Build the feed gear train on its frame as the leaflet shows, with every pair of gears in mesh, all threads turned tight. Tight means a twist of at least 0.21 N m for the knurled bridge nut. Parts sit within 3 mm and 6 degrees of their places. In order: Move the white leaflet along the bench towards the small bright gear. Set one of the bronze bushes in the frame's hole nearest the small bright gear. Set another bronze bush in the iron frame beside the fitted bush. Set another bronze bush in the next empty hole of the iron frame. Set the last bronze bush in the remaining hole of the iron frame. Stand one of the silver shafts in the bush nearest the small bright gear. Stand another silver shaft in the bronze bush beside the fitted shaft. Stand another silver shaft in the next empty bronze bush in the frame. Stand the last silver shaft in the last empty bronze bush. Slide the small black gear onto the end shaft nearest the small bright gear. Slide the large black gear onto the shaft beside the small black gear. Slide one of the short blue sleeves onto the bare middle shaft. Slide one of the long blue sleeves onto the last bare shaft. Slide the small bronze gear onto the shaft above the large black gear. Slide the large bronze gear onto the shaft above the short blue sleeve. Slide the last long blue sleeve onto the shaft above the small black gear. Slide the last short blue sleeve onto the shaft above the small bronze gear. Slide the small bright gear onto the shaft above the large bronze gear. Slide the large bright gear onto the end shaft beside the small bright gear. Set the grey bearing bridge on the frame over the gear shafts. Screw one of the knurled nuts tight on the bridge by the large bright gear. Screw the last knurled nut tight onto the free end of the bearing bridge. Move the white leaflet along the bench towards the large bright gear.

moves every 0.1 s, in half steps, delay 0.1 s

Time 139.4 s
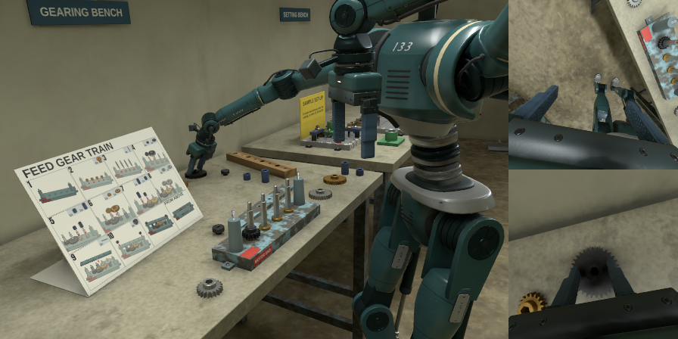C518 R435617624460588527557501582044e525538604 L541547423500600500480500598110e602473383

R500500500500500500460
R500500500500500500460
R500500500500500500467
hold
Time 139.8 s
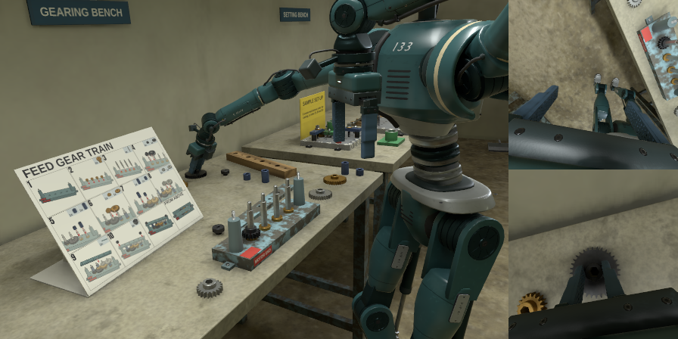C518 R435617624460588527557500582028e526538604 L541547423500600500480500598110e602473383

hold
R500496500
R500478500
R501456496
R510438474500502500500
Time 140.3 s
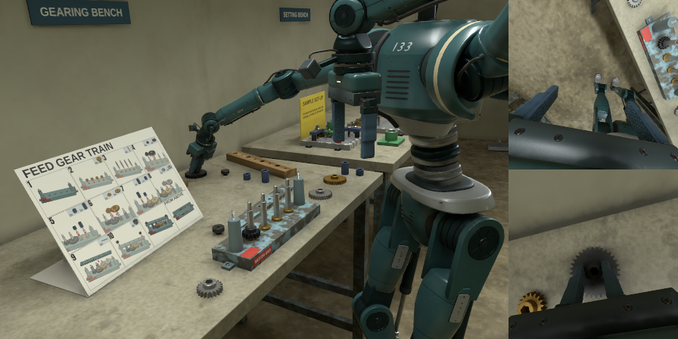C518 R435615624460588527557500582027e527536606 L540547423500600500480500598110e602473383

R525432450500504500500
R535444424499508502500
R541462409499510502500e515468521
R544474401500510500500
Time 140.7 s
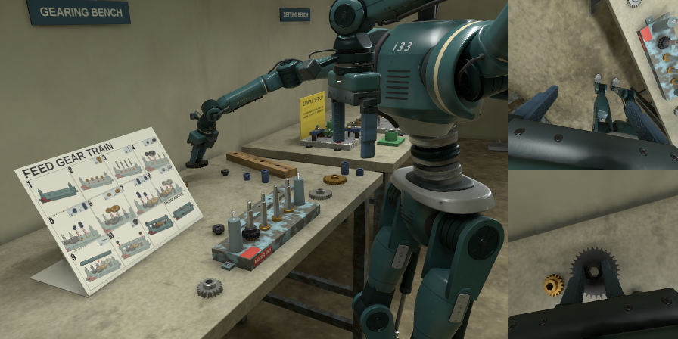C518 R440603612461588528560501580027e531528613 L541547423500600500480500598110e602473383

R545474399500510500500
R547474398500510500500
R545474399500510500500
R545474399500510500500
